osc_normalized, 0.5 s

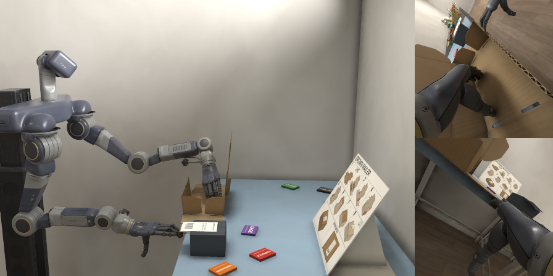R 491 -195 774, 53 -1 -85, 85 -3 53, 96, tips 15 -36 106, 21 130 107, 3 130 108, -13 130 104, -31 125 83. L 663 79 865, 30 -4 -95, 7 100 -2, 91, tips 13 6 124, 19 -101 125, 4 -98 125, -12 -100 122, -28 -100 105. Base. Camera 728 -1708 1486, -5 98 -20, 100 5 -1

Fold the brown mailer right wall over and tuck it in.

[0.103, -0.019, 0.361, 0.000, -0.004, 0.056, -1.00, 0.005, 0.008, 0.009, 0.001, -0.006, 0.005, 0.002, -0.010, 0.009, 0.000, -0.006, 0.006, 0.006, -0.007, 0.007, 0.000, 0.000, 0.000, 0.000, 0.000, 0.000, -0.58, 0.000, -0.010, -0.003, 0.000, 0.007, -0.005, 0.000, 0.000, 0.000, 0.000, 0.000, 0.000, 0.000, 0.000, 0.000, 0.000, 0.000, 0.000]
